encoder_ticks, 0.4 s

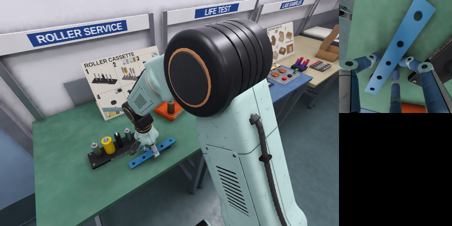R joints -5 17 112 -10 42 13, 420 11 21, 0 -11 -99, 100 0 0, 32, tips 0 -41 147, 13 8 147, -13 8 147. Torso joints 201. Base. Camera 45 164 605, 61 -41 -68, -56 -83 0
1993,2243,3323,1930,2521,2194,32,0,-41,147,13,8,147,-13,8,147,201,0,0,2048

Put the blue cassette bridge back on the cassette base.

1993,2243,3323,1930,2521,2194,22,0,-41,147,6,4,147,-7,4,147,201,0,0,2048
